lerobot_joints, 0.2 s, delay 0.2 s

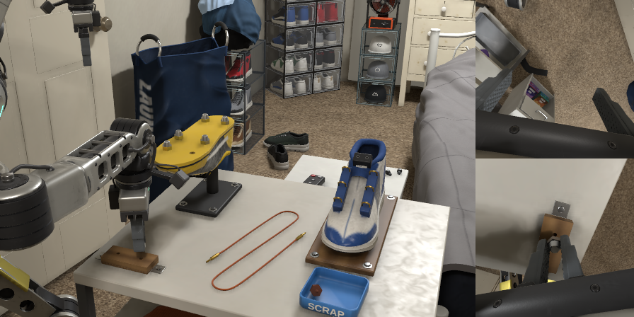R joints 101 68 -98 127 94 -89 -113, 348 -257 54, 0 0 -100, -16 -99 0, 17. L joints 14 122 11 112 129 -100 25, 294 370 259, 0 0 -100, 0 100 0, 110. Torso joints 292. Base. Camera 283 -1210 633, 24 88 -40, 97 -26 -1
{"right_j1.pos": 100.5, "right_j2.pos": 68.0, "right_j3.pos": -98.3, "right_j4.pos": 126.5, "right_j5.pos": 93.9, "right_j6.pos": -88.7, "right_j7.pos": -112.9, "right_grip.pos": 15, "left_j1.pos": 13.6, "left_j2.pos": 121.6, "left_j3.pos": 11.2, "left_j4.pos": 112.1, "left_j5.pos": 128.9, "left_j6.pos": -99.9, "left_j7.pos": 24.9, "left_grip.pos": 100, "t1.pos": 292.5, "forward.pos": 0.0, "left.pos": 0.0, "turn_left.pos": 0.0}

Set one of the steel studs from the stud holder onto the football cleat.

{"right_j1.pos": 111.1, "right_j2.pos": 62.3, "right_j3.pos": -91.9, "right_j4.pos": 119.4, "right_j5.pos": 106.9, "right_j6.pos": -99.6, "right_j7.pos": -112.8, "right_grip.pos": 0, "left_j1.pos": 13.7, "left_j2.pos": 121.5, "left_j3.pos": 11.1, "left_j4.pos": 112.3, "left_j5.pos": 128.7, "left_j6.pos": -99.7, "left_j7.pos": 25.0, "left_grip.pos": 100, "t1.pos": 293.9, "forward.pos": -0.1, "left.pos": 0.0, "turn_left.pos": 0.0}
